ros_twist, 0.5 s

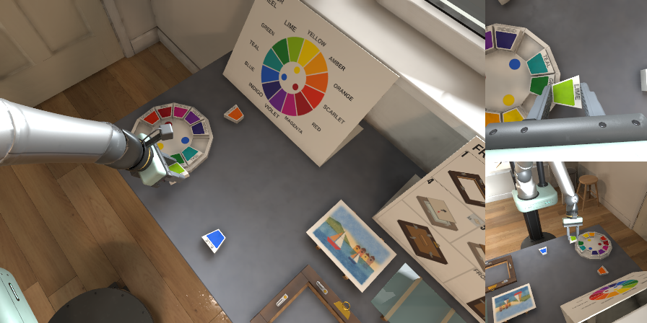R 541 138 73, 41 -16 -90, -21 -98 7, 42. Camera 457 -178 771, 29 30 -91, 76 -65 3

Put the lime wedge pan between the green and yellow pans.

twist: {linear: {x: -0.012, y: 0.072, z: -0.005}, angular: {x: -0.03, y: 0.00, z: -0.73}}
gripper: {position: 0.032}
